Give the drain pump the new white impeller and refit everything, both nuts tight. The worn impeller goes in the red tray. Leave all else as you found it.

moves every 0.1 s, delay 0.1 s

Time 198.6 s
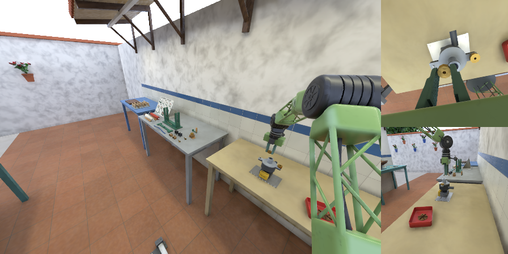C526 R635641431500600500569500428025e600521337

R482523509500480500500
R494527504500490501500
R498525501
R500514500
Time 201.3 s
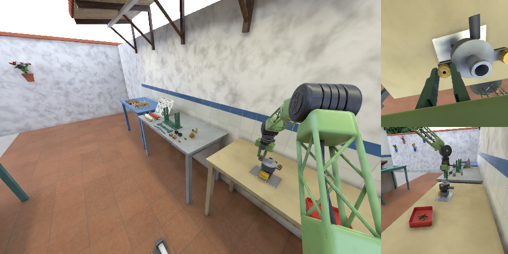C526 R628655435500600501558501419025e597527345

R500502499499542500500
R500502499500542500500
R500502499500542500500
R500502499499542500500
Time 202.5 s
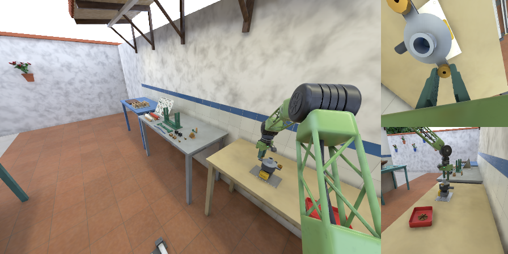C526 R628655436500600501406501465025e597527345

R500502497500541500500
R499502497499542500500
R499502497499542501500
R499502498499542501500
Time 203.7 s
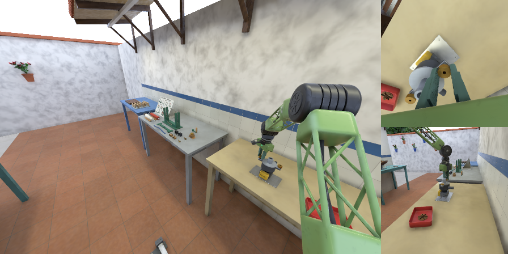C526 R629655435500600500491500600025e597527345

R499502498499541501500
R499501499499541501500
R498501499500542500500
R499501499500542500500
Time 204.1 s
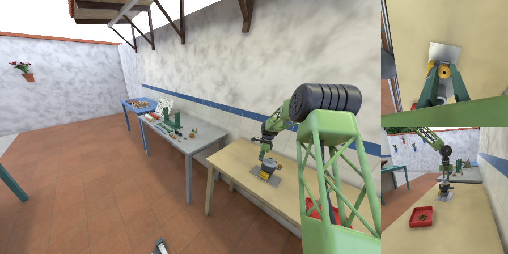C526 R629655435500600500549500587025e597527345

R499501499499542501500
R499501499500541501500
R499501499500541500500
R499501499500542500500
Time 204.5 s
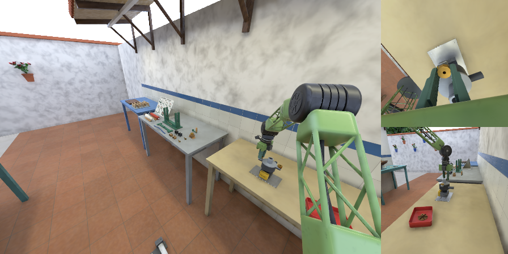C526 R629655435500600501590500543025e597527345

R499501499500536501500
R499501499499524501500
R499502499499513500510
R499501499500506500509
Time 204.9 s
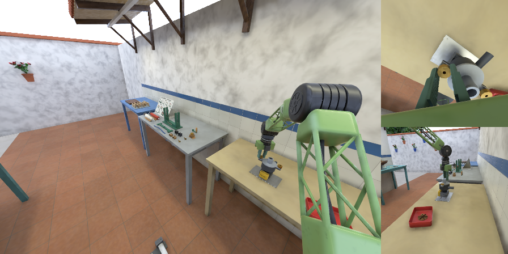C526 R629655435500600500600500494025e597527345

hold
R500500500
R500500501500490500500
R500499501499474500500
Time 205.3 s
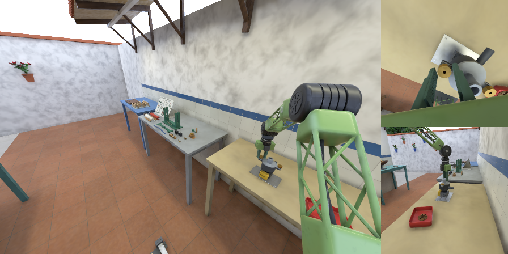C526 R628656435500600501599500489034e597527345

R500498501499462500500
R500499501500458500500
R500500500500458500500
R500500500500459500500
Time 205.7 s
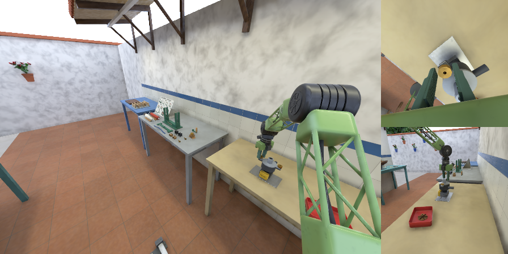C526 R628655435500600500593500536034e597527345

R500500500500459500500
R500500500500458500500
R500500500500458500500
R500500500500458500500
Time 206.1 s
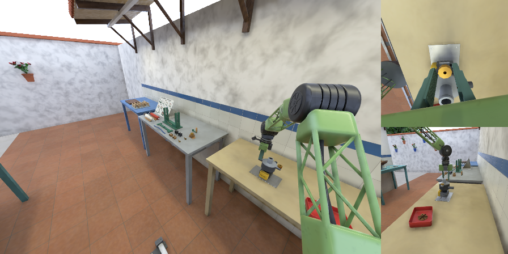C526 R628655435500600500556500583034e597527345

R500500500500458500500
R500500500499459500500
R500500500499459500500
R500500500500458500500
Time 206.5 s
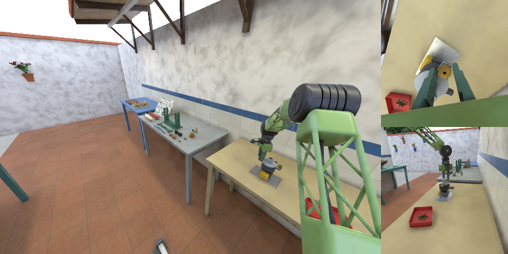C526 R628655435500600500497500600034e597527345

R500500500500458500500
R500500500500458500500
R500500500500458500500
R500500500500458500500
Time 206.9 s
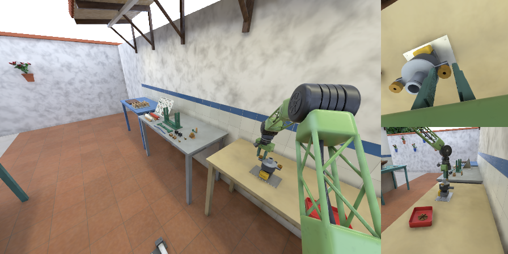C526 R628655435501600500440500580034e597527345

R500500500500459500500
R500500500500459500500
R500500500499458500500
R500500500499458500500
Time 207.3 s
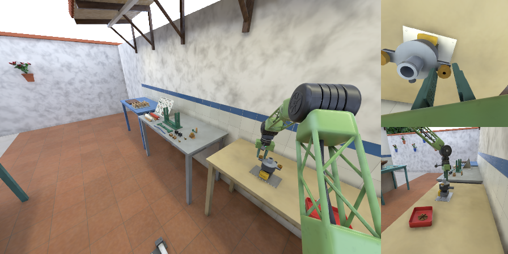C526 R628655435501600500405500531034e597527345

R500500500500458500500
R500500499500458500500
R500500500500459500500
R500500500500459500500
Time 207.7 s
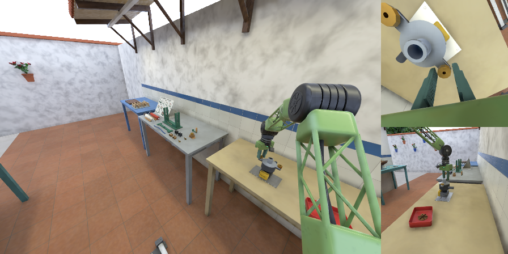C526 R628655435501600500405501469034e597527345

R500500500500458500500
R500500500499458500500
R500500500499458500500
R500500500500458500500
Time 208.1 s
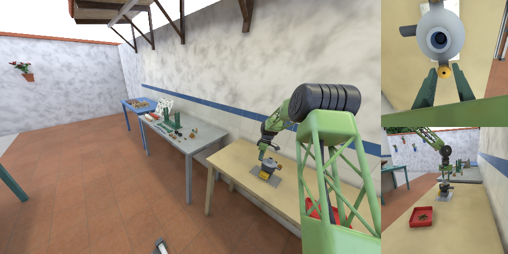C526 R628655435501600500440500420034e597527345

R500500500500459500500
R500500500500459500500
R500500500500458500500
R500500500500458500500
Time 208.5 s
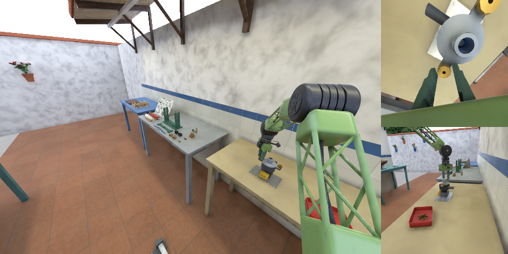C526 R628655435501600500497500400034e597527345

R500500500500458500500
R500500500500465500500
R500500500500476500500
R500500500500487500488
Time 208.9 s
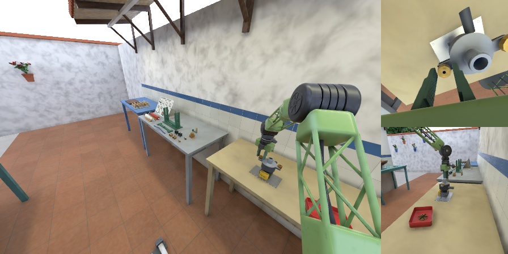C526 R628655435501600500553500415034e597527345

R500500500500494500500
hold
hold
hold
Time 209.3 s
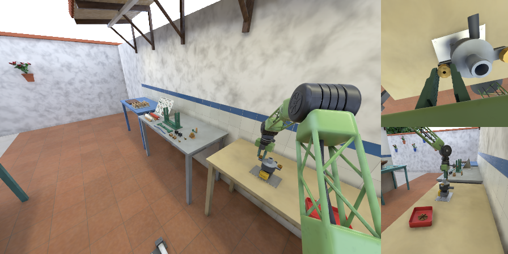C526 R628655435501600500563500422025e597527345

R500500500500501500496
hold
hold
R500500500500517500500
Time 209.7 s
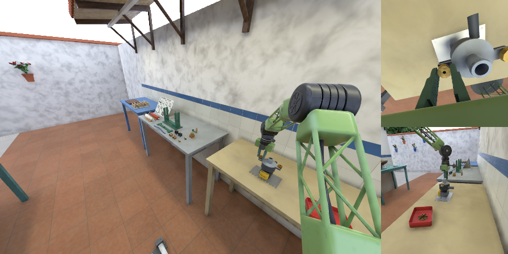C526 R628655435501600500562500422025e597527345

R500500500500534500500
R500500500500541500500
R500500500500542500500
R500500500500542500500
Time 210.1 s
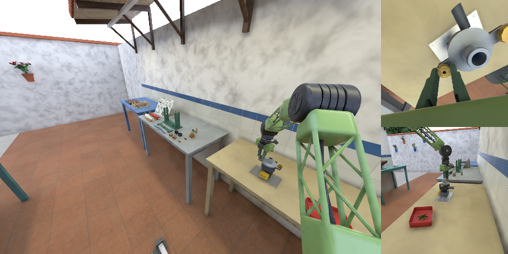C526 R628655435501600500528500404025e597527345

R500500500500542500500
R500500500500542500500
R500500499500542500500
R500500499500541500500
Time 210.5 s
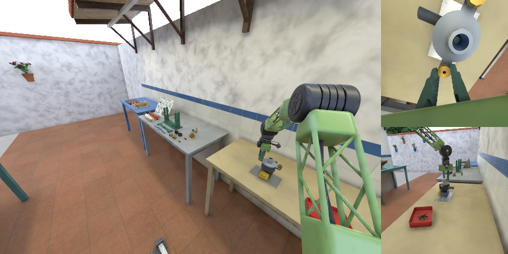C526 R628655435501600500467500406025e597527345

R500500499500541500500
R500500499500542500500
R500500499500542500500
R500500499500542500500
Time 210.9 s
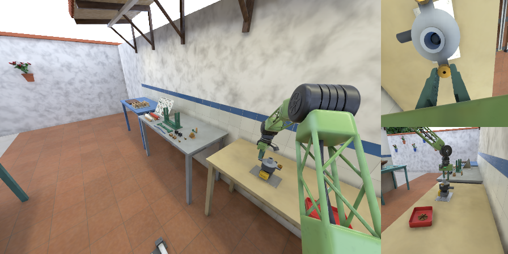C526 R628655435500600500419500442025e597528345

R500500499500542500500
R500500499500542500500
R500500499500542500500
R500500499500542500500
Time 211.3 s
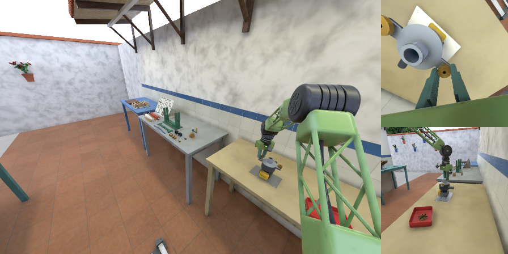C526 R628655436500600500400500500025e597528345

R500500499500542499500
R499500499500542499500
R499500499500541500500
R499500499500541500500
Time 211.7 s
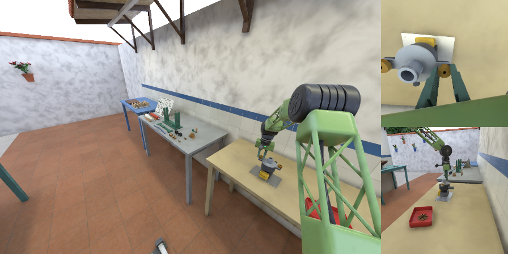C526 R629655436501600500419500558025e597528345

R499500499500542500500
R499500499500542500500
R499500499500542500500
R499500499500542500500
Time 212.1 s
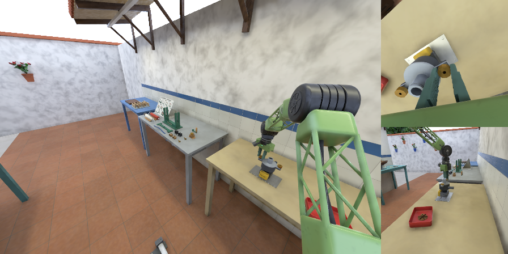C526 R629655435501600500467500594025e597528345

R499500499500542500500
R499500500500542500500
R499500500500542500500
R499500500501541500500
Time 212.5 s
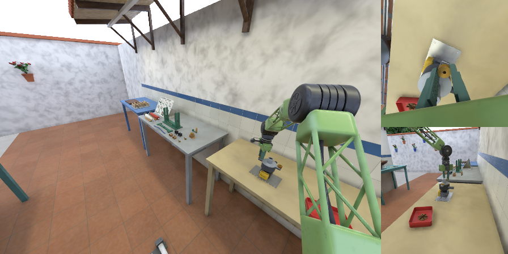C526 R629655435500600499528500596025e597528345

R499500500501541500500
R499500500500542500500
R499500500500542500500
R499500500500542500500
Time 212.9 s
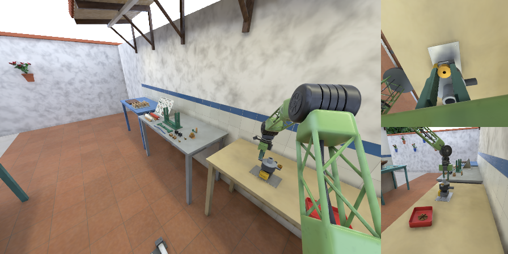C526 R629655435500600500578500562025e597528345

R499500500500542500500
R499500500500540500500
R499500501500530500500
R500500501500519499510
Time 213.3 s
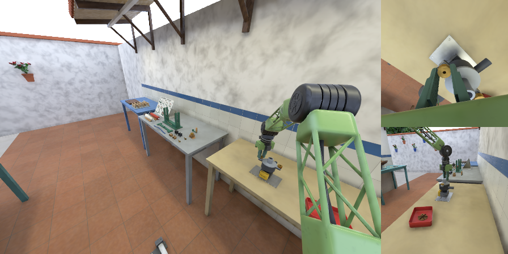C526 R629655435500600500600500507025e597527345

R500500501500509499509
hold
hold
R500500499500497500500
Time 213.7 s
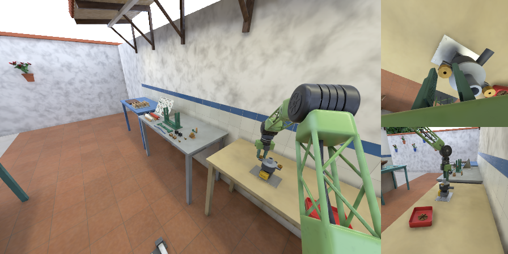C526 R628655435501600500599499489034e597528345

R500500499500483500500
R500500500500467501500
R500500501500459501500
R500500500500458500500
